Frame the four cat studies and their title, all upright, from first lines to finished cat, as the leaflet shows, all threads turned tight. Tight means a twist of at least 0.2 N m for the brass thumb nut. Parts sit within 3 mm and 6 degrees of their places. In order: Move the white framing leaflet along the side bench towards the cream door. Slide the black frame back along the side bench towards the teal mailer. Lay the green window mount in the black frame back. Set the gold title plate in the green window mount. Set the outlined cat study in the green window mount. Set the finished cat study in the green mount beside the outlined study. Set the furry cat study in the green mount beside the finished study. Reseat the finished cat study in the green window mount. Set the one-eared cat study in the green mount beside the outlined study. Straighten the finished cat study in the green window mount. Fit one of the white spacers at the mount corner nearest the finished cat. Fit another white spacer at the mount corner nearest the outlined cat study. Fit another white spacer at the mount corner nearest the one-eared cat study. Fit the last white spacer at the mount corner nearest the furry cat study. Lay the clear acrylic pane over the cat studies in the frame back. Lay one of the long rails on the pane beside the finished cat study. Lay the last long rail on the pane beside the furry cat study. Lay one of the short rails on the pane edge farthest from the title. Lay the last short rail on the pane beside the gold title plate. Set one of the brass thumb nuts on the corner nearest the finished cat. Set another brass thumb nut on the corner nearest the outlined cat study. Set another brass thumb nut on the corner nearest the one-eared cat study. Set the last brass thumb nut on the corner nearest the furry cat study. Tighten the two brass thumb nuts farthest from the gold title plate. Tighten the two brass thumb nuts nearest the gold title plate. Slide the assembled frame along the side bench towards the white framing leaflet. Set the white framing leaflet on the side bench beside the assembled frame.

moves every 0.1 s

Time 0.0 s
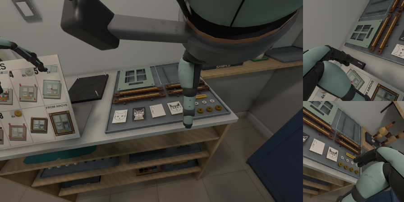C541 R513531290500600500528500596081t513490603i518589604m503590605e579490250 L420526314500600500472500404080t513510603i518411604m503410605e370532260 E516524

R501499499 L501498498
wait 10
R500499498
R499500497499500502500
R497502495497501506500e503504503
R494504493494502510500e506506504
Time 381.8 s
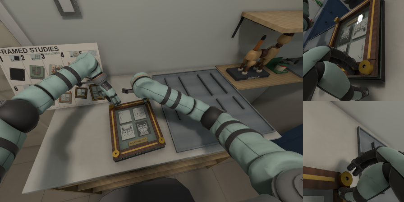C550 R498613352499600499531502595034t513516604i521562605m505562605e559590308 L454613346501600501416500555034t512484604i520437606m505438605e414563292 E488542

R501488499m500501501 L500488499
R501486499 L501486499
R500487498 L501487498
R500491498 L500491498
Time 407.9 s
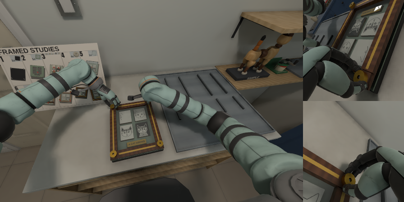C549 R498613350499600500505500600016t509525604i521551605m506557606e565593305 L455613342502600500405502531016t514475604i520445606m505449605e402565286 E488542

R503502499500518500500t512517495 L500502497500518501500
R503502499500518499500 L500502497500518502500
R503502499500518499500 L500503497500518502500
R504502498500519500500 L499503497501518501500
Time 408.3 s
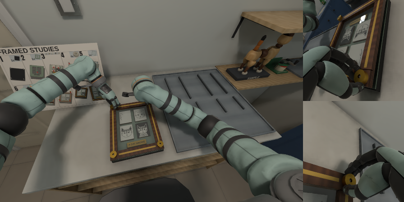C550 R498613350500600500526500597017t508524604i521550604m507558606e557597302 L455613341501600499414502551013t509473603i520444606m504450604e410564290 E488542

R504502498500518499500 L498502497501516501500t502487496i499512497
R504500498500512499500t506517495m497486495 L498500496500510502500
R505499498 L498499496
hold
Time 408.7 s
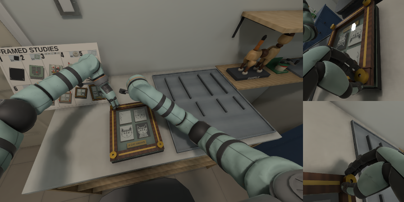C550 R498613350499600500543500590016t513525604i520549604m508559607e549601298 L455613341501600499424502565012t509472603i520444606m505450604e414563291 E488542

L497499496501502501500t502487496
hold
Lt503488496
hold
Rt501513496i499498499m498488496 Lt503490497i498512497
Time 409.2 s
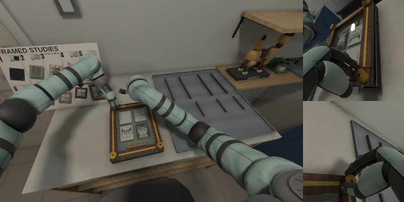C550 R498613349499600500544500590016t512525604i520549604m507558607e549601298 L455613341501600500425501566012t510472603i521443606m505450604e413563291 E488542

R505498499500500499500t500506499i500499500m499495499 L497499497500500501500t501496499i499505499m500501500
Rt500499500i500501500m500501500 L497499497500499501500t499500500i500499500m500499500
R504499499500499499500i500501500m500502500 L498499496501498501500t499501500m500499500
Rt499500500i500501500m500503500 L498499497501498501500t500502500i500499500m500498500
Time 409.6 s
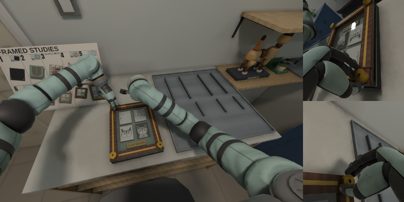C550 R498613350500600500542500591020t514522605i520551604m507559607e549601299 L455613341501600500424501565015t509473604i520441606m504449605e412563291 E488542

R501498499500498500500t498500500i500502500m500504500e507494507 L498499498500498501500t500502500i500498500m500497500
R501497499500498500500t498497500i500505500m500505500 L499498498t500505500i500496500m500494500
R502491499500501500500t498494499i500510500m499504499 L499491498500501500500t502508501i500494499m501488500
R500481499501504500500t498494499i500509501m499501499e468512482 L500483498500504500500t503508501m501487500
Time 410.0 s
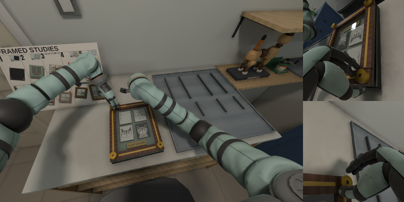C550 R498612350500600500541500591029t513518605i521555605m507564607e550600299 L454611341500600500423500564024t510477604i521438606m504443605e411562291 E488542

R500478499500504500500m498499499e456515473 L500479498500504500500i500499499m501492500
R501481497t500499500i499503500e464506480 L500479498t502504500m501498500
R501487498e482500491 L501486498i499502500m500502501
R501494499i500501500 L501494499
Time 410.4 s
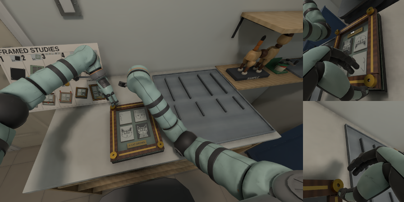C549 R499604350499600500545500590035t512515604i520562605m505563606e535604291 L455604341500600500425500566034t513483604i520437605m505436605e412558292 E488542

Li500501500
hold
hold
hold
R500496498 L501496498
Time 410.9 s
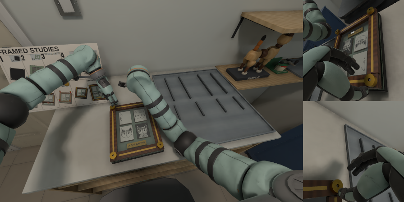C550 R499604350500600500545500590035t512515604i520562605m505563606e534604290 L454604341500600500425500566034t513484604i520437605m505437606e411558292 E488542

R500489498e503490503 L501490499e506495500
R501481499501500500500e506479503 L501481499501500500500e510490498
R501474498e506472502 L501475498e513485496
R501472497e505470502 L501473497e514482497
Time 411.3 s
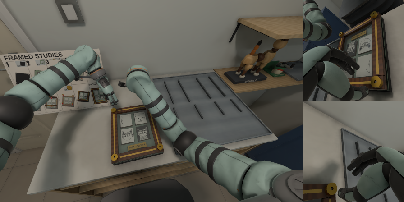C549 R498603352500600501545499589035t512515604i520562605m505563606e534602292 L454603343501600501425500566034t513484604i520437605m505437606e413558292 E488542

R501476498e506471503 L501476498e515481498
R501479500e508473503 L500479499e515481498
R501483501e509474503 L501483499e516483498
R501489500e512476503 L501489499e516487499
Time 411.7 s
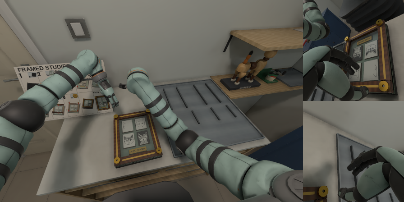C546 R497604357500600501544499590035t512515604i520562605m505563606e535602297 L453604348501600500425500566034t513484604i520437605m505437606e417562296 E488542

R501496499499500500500e509487503 L500496499e512495500
Re503497503 Le507500501
hold
L500497499500500500500
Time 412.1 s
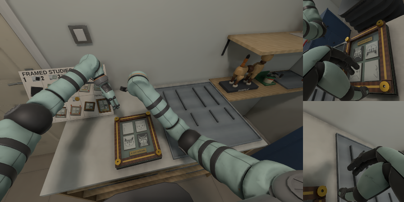C546 R497607359500600500544500590035t512515604i520562605m505563606e537602299 L452607349501600500425500566034t513484604i520437605m505437606e419564297 E488542

hold
B498500500
B488500500
B472500500
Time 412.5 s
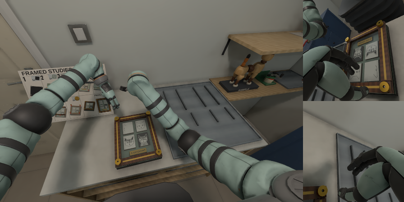C546 R497607358500600499544501590035t512515604i520562605m505563606e537602297 L453607349501600499425501566034t513484604i520437605m505437606e419564295 E488542

B459499499
B454499499
L502495492 B457500499
B468500500
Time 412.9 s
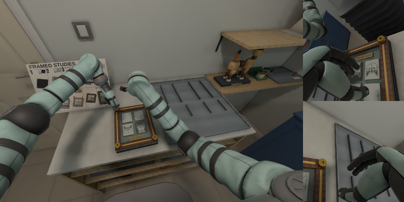C546 R497606358500600500544500590035t512515604i520562605m505563606e537603297 L453606349501600501425500566034t513484604i520437605m505437606e418564295 E488542

B485500500
hold
hold
hold
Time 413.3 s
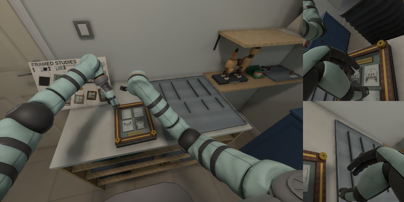C546 R497607359500600499544500590035t512515604i520562605m505563606e537601299 L452607350501600500425501566034t513484604i520437605m505437606e420563297 E488542

hold
hold
hold
hold
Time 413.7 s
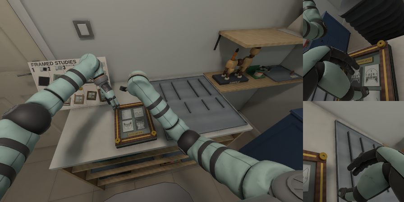C546 R497606358500600500544500590035t512515604i520562605m505563606e537602299 L453606349501600500425500566034t513484604i520437605m505437606e419564298 E488542

hold
hold
R501500497500491500500m500499500 L501500496500494500500
R502500492500481500500t500501500 L502500492500488500500
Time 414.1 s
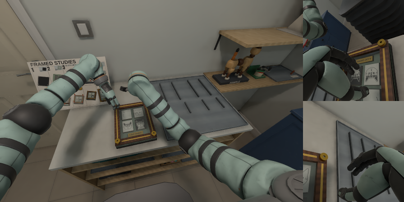C546 R497607358500600500540500592034t512515604i520562605m505563606e539602299 L453607349501600500423501563034t513484604i520437605m505437606e418565296 E488542

R503501489500472500500 L502501490500484500500
R503503489500465501500 L502502490500481500500
R503504490500461501500 L503504490500478500500
R504504490499459500500 L503505489500476500500
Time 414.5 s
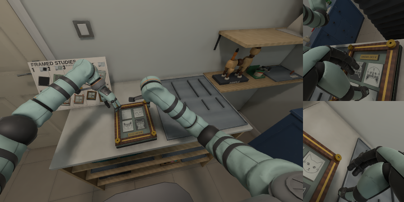C546 R498608355500600501499499600033t512516604i520562605m505562606e559601304 L453608346500600500410500543034t513484604i520437605m505437606e407571290 E488542

R503504489499459500500 L503504488500475499500
R502504488499460501500 L502504488500474499500
R503504488499460501500 L502504488500474499500
R503504489500459501500 L503504488500474499500
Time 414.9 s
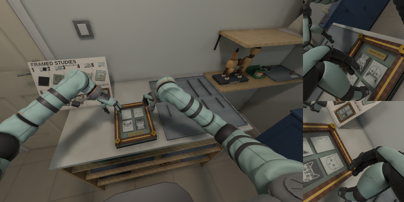C546 R499611350501600500442501581033t512516604i520562605m505562606e574598303 L454611341500600500400500506034t513484604i520437605m505437606e396577281 E488542

R503503490500459501500 L503505488500474500500
R504504490500460501500 L503505488500475500500
R503504489500460500500e501496502 L503504488500475499500
R503504489499460500500e495496505 L503504488500474499500
